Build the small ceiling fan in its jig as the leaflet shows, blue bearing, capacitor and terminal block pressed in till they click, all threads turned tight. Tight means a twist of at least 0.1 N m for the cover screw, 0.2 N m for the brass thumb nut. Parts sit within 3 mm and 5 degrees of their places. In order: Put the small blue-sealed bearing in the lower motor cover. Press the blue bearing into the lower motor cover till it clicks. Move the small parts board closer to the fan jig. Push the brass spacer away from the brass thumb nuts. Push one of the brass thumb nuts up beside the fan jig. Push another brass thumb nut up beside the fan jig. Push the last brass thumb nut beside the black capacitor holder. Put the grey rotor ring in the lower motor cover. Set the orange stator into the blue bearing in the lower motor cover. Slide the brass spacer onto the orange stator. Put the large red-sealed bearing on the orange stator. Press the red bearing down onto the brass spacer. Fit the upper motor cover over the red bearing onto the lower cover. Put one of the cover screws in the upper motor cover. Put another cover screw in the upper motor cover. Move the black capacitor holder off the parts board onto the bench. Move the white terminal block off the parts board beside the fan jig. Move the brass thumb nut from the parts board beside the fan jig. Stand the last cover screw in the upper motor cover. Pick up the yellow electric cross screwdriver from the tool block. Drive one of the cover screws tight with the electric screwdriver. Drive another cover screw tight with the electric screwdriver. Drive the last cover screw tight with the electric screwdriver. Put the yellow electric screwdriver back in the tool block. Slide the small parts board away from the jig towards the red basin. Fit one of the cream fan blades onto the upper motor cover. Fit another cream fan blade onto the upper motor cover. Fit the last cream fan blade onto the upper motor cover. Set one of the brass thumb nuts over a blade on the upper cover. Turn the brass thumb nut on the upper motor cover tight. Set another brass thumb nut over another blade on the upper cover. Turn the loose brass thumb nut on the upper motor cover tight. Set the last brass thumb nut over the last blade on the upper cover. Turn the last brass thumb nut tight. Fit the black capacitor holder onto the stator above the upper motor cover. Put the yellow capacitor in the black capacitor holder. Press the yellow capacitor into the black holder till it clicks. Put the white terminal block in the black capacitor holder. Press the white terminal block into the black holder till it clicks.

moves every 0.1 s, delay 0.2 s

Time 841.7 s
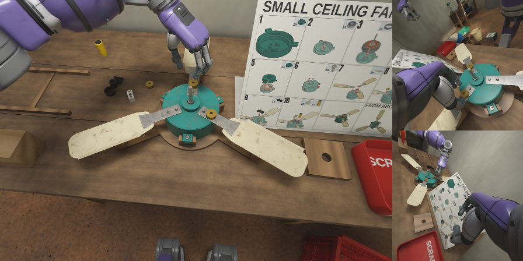C563 R606539287501600500441500581016t517525606i517569608m506544574r490540566e618518201 L491587338500600500411500546035t515478624i524428625m507428625r490460566e420546302 E506561

L470511514500469499500
L469511515500468500500
L470510515500469500500e472498480
L469511515500468500500e474496481
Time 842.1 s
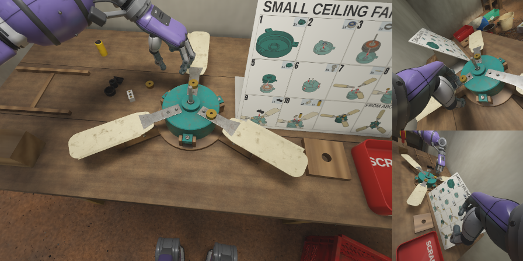C563 R606539287501600500441500581016t517525606i517569608m506544574r490540566e618518201 L480591343500600500400500508035t515478624i524428625m507428625r490460566e407548295 E506561

L470510514500469500500
L473510512500472500500
L478512510500476500500
L483521508500482500500
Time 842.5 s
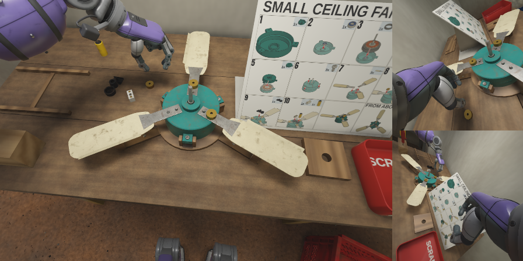C563 R606539287501600500442500581016t517525606i517569608m506544574r490540566e618518201 L468595350500600500407500463035t515478624i524428625m507428625r490460566e397548288 E506561

L488529506501487500500
L494528503501493500500
L498523501
L500512500
